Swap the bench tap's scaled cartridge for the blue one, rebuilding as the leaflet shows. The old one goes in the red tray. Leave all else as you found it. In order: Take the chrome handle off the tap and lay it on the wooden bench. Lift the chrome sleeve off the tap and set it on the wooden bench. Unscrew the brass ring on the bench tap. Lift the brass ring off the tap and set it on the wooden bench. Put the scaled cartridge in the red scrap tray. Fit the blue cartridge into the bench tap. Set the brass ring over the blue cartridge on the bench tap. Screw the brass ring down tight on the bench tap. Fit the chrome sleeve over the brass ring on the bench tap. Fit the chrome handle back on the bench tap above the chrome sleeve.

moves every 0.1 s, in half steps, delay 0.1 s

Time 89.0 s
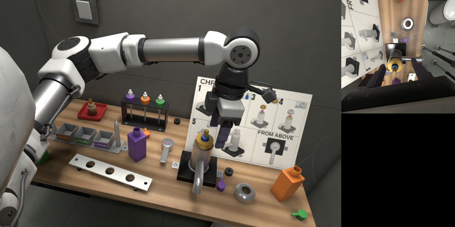C539 R539600349500600500505500400073e453561369

R566562458500476500500
R566566458502476499500
R566568458502478499500
R563568460500478500500
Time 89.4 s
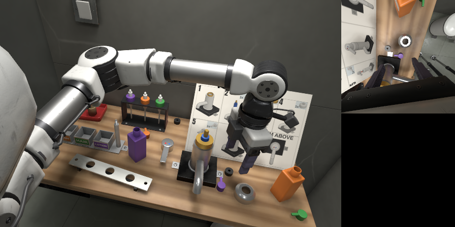C539 R553614340499600500523500403073e467566366

R549570468499482498500
R533568478500488497500
R517552490502494499500
R508536497500498500500
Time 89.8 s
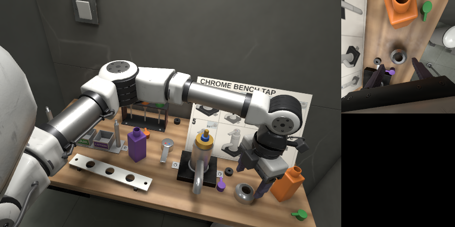C539 R561628335500600500532500405073e475572363

R502518499
hold
hold
hold
R500508500
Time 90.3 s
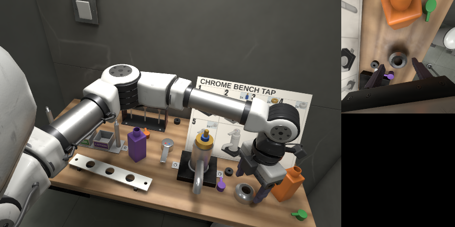C539 R561630335500600500532500405073e475574363

R500520500
R499532498
R499536498
R500530500
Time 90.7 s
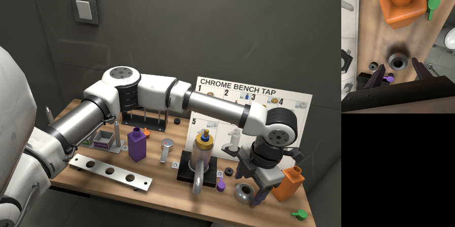C539 R561635334500600500532500405073e475576363

R500522500
R500510500
hold
hold
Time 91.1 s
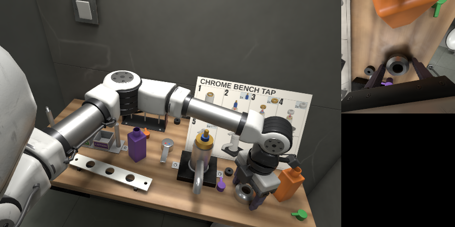C539 R561639335500600500532500405073e475578363

R500500500500500500460
R500500500500500500460
R500500500500500500460
R500500500500500500460
R500500500500500500460
